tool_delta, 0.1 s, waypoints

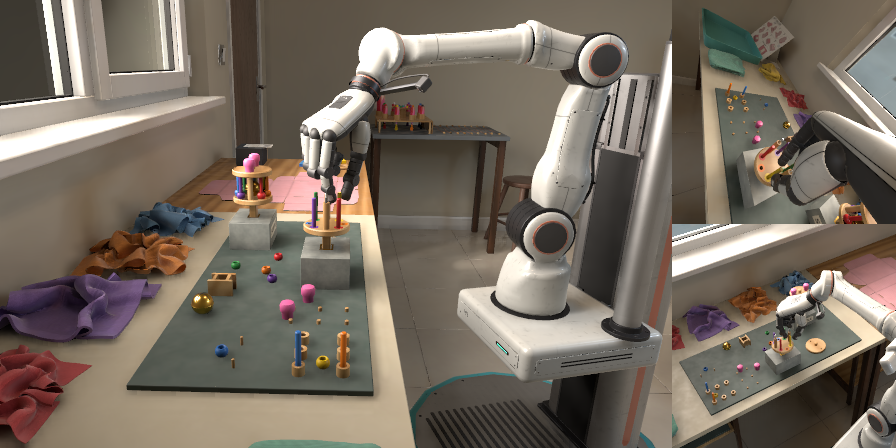R 8 235 954, -2 100 -2, -73 -3 -69, 5, tips 21 47 176, 22 85 178, 9 61 105, -14 57 94, -30 56 84. Base. Camera 410, 0 30 95, 100 -1 0

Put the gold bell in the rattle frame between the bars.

R501500498500500500499t500500500i500500500m500500500r500500500l500500500 B500500500
